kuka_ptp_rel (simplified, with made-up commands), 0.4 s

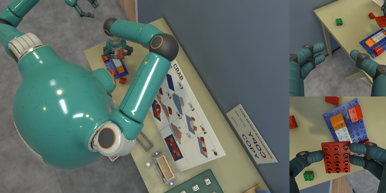R joints 124 14 -102 97 108 -59 -41, 325 119 101, 1 -1 -100, -78 63 -1, 40, tips 0 -31 130, 12 26 131, -12 26 131. L joints -5 60 31 118 103 -74 48, 377 365 169, 46 -62 -64, -81 -59 -1, 45, tips 0 31 146, 12 -31 146, -12 -30 147. Torso joints 466. Base. Camera 37 -369 1130, 22 23 -95, 73 -68 0

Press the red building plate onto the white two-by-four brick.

R: PTP_REL {A1 -1.26, A2 -3.07, A3 -1.42, A4 1.47, A5 -4.01, A6 2.37, A7 -9.78}
R: GRIP(25.7)
L: PTP_REL {A1 0.01, A2 0.07, A3 0.29, A4 0.16, A5 0.12, A6 -0.01, A7 0.11}
SET_torso({t1 -0.9})
